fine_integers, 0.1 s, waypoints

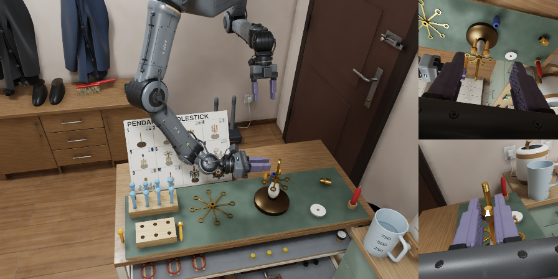R 365 -209 223, 82 56 -7, 56 -83 0, 19. L 254 7 354, 27 -30 -91, 75 66 0, 60. Base. Camera 592 -1057 1016, -37 69 -63, 87 49 2
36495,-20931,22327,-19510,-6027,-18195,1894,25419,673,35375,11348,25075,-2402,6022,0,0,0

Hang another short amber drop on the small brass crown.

36514,-21055,22377,-19545,-5994,-18150,994,25367,625,35406,11345,25070,-2415,6022,-36,-56,-3
